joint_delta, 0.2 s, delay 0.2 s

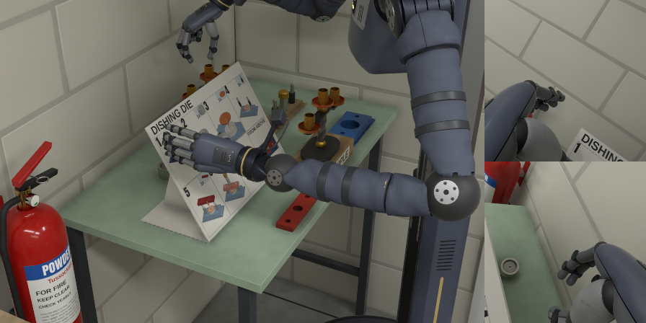R joints 8 47 -6 128 41 -83 22, 462 -287 300, 0 0 -100, 98 17 0, 36, tips 15 21 124, 23 73 125, 6 72 125, -10 40 66, -21 39 60. L joints -9 41 -23 113 19 7 82, 476 133 303, 36 -91 -18, -90 -29 -32, 96, tips 15 12 123, 21 -106 124, 4 -106 125, -13 -107 122, -28 -104 102. Torso joints 943. Base. Camera 451 1397 989, -5 -86 -51, -100 6 -2

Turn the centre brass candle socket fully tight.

R630418381546433363595499t500500500i500500500m500500500r500500500l500500500 L500500500501500500500500 B500500500
